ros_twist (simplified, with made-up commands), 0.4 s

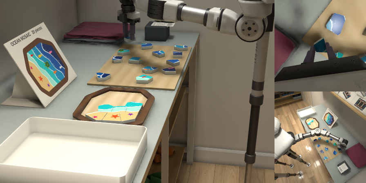R 597 -566 65, 0 0 -100, -54 84 0, 36. Base. Camera 939 1526 626, -16 -91 -37, -98 18 -2

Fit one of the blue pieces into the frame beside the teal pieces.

twist: {linear: {x: 0.026, y: 0.227, z: 0.005}, angular: {x: 0.01, y: 0.00, z: 0.19}}
gripper: {position: 0.030}
cmd_vel: {linear: {x: 0.000, y: 0.000}, angular: {z: 0.000}}
